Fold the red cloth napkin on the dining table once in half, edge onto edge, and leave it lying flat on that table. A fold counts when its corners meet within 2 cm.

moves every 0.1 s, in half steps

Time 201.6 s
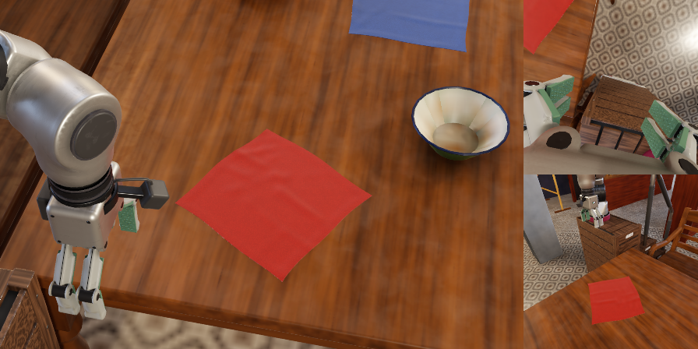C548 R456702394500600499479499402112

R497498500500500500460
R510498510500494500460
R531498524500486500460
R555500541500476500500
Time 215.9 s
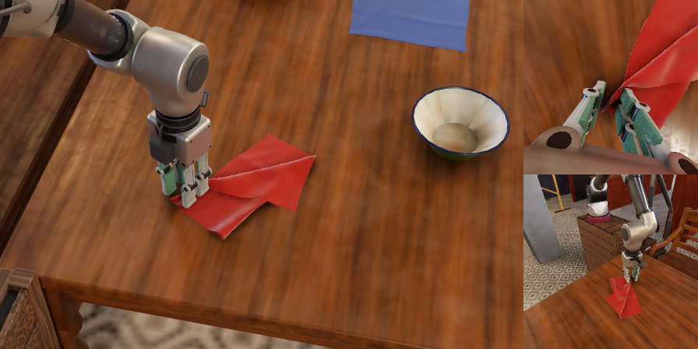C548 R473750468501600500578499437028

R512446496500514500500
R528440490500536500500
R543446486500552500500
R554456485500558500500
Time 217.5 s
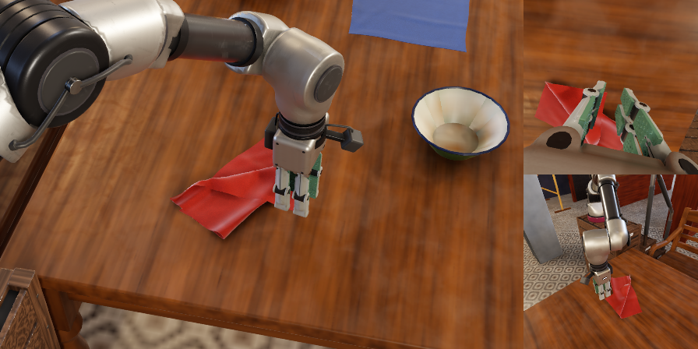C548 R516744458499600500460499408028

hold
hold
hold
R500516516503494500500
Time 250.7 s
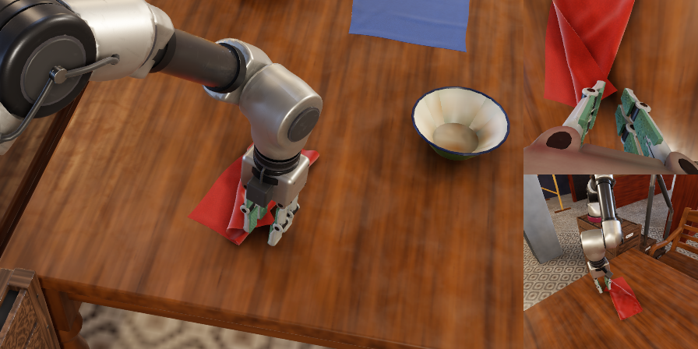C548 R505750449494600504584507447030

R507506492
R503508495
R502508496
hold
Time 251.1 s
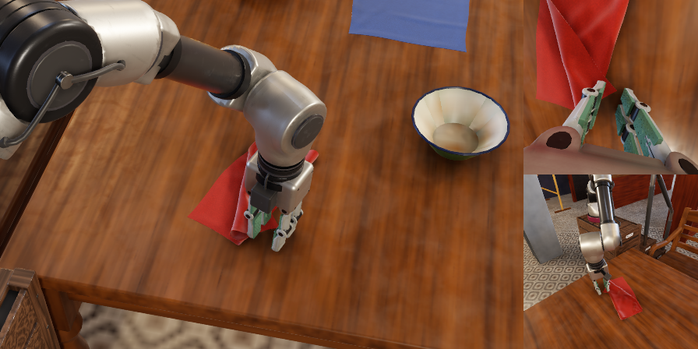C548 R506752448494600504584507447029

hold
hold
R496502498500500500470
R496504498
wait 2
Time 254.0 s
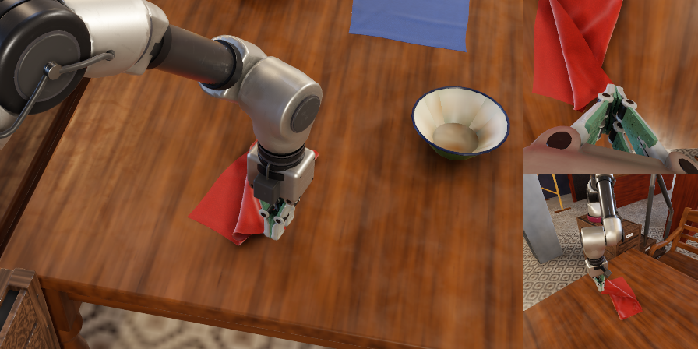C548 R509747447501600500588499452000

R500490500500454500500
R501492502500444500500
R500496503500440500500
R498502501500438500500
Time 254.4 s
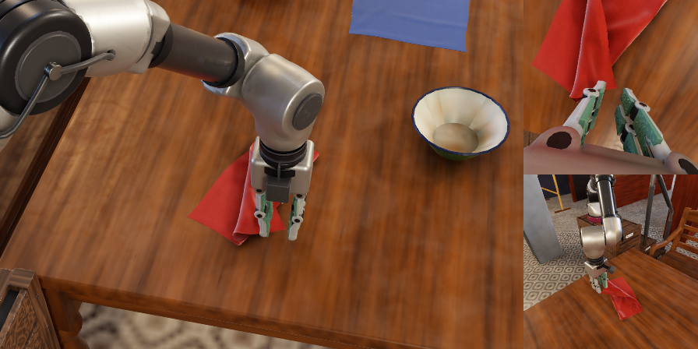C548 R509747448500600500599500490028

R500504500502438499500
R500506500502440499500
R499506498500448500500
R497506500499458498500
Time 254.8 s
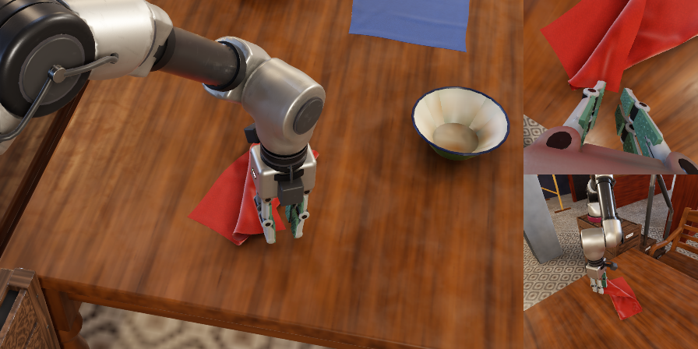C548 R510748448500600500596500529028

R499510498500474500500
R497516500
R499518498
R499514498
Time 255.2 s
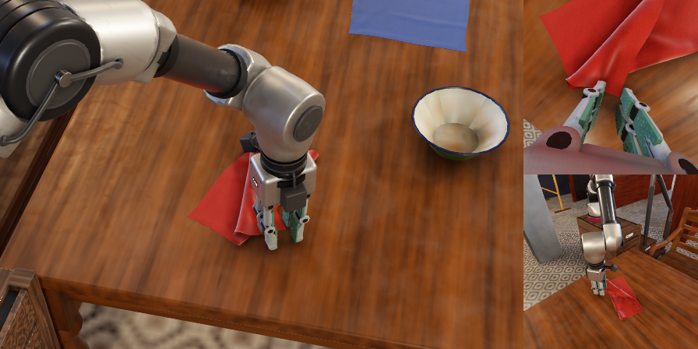C548 R509752448500600500593500537028

R499508498
hold
hold
R499502498499500498472
hold
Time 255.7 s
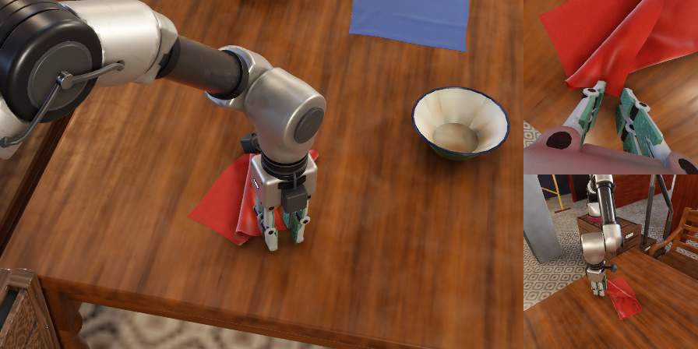C548 R510752448499600500593501537028

hold
hold
hold
hold
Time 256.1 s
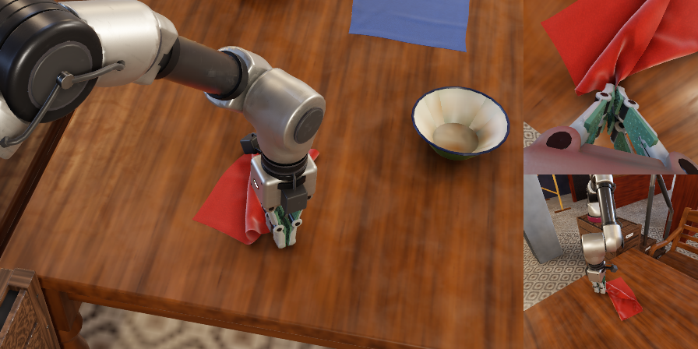C548 R510753448500600500593500537002

hold
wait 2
R490480503500510500500
R478460507500522500500
R460444514500540500500
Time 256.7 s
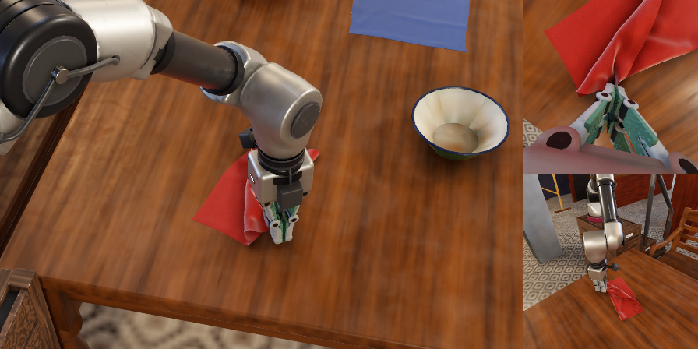C548 R508750449500600500595500530002

R444444516500554500500
R427458517500564500500
R417478515500566500500
R413502513498564501500
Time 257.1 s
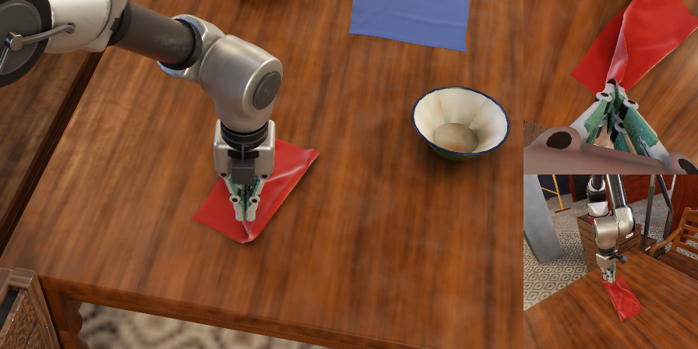C548 R495742452501600500599499489002

R416518510500562503500
R428528503501558502500
R443530499500550500500
R459528497500532500500
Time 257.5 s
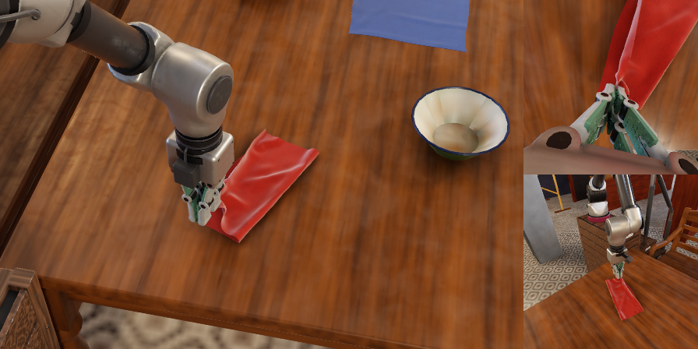C548 R480747454501600500587499450002

R471524495500518500500
R483512495501508502500
hold
R499496498
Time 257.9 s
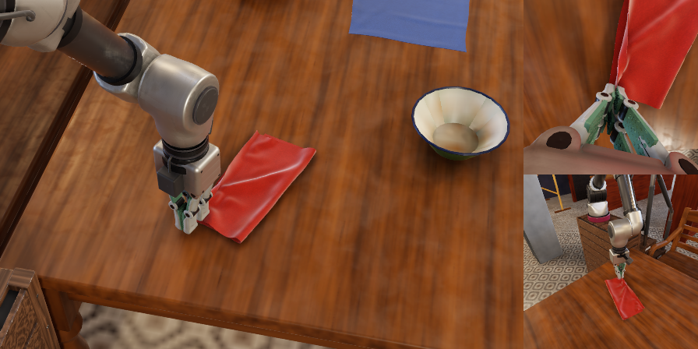C548 R476751453500600500583500444002

hold
hold
R497496500500500500526
hold
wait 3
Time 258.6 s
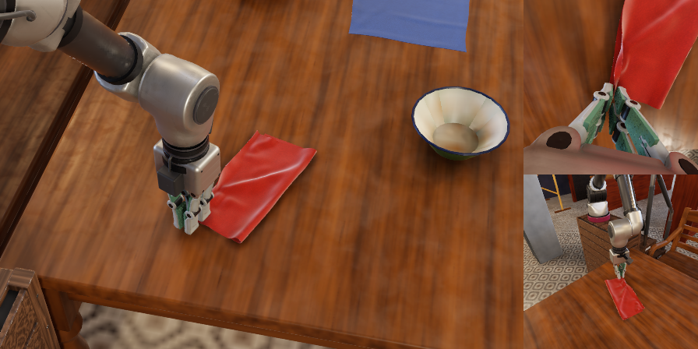C548 R476751453500600500583500444016

hold
hold
R492496503
R483496511
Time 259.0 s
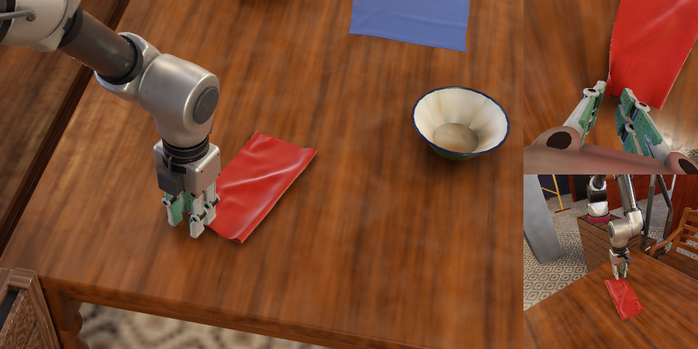C548 R476751453500600500583500444028

R476496514
R474498515
R476500514
R480500511
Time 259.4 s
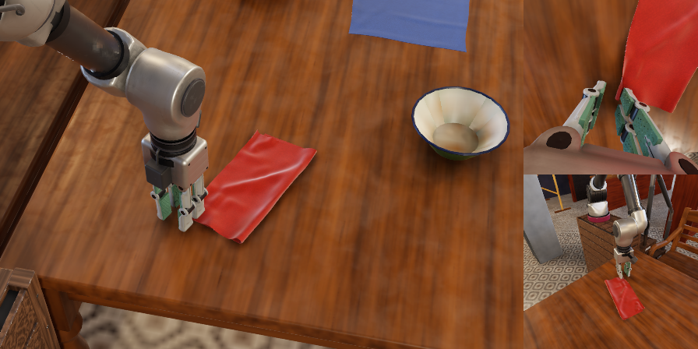C548 R471751457500600500583500444028

R488484507
R494460505
R498432507
R501414512
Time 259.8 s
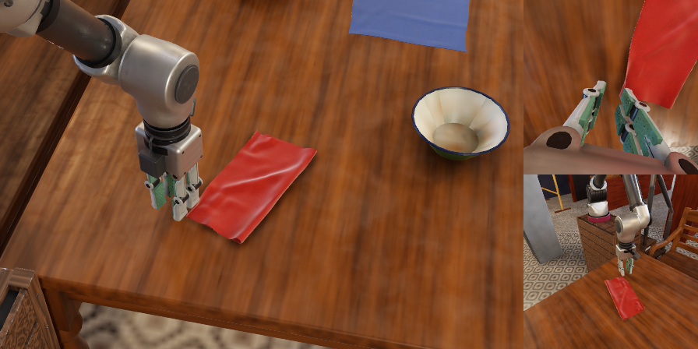C548 R470744458500600500583500443028

R504404525
R509402537
R510414545
R511432543
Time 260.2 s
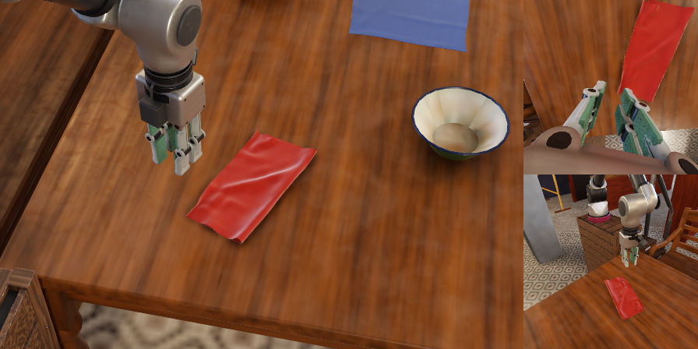C548 R472726465500600500583500444028

R506458531
hold
hold
R499498498
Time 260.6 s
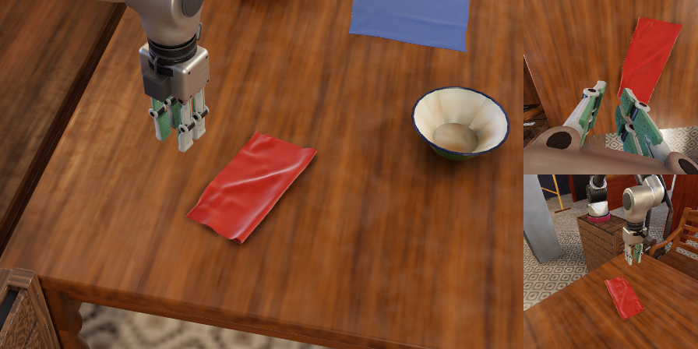C548 R473721469500600499582499443028

hold
hold
hold
hold
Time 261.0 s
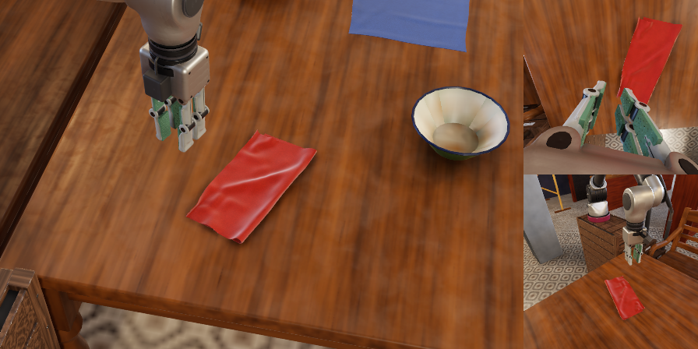C548 R473721469500600500582500443028

hold
hold
hold
hold
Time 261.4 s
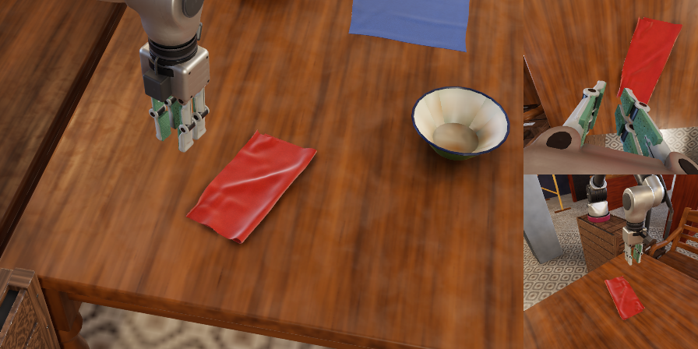C548 R473721469500600500582500443028

done
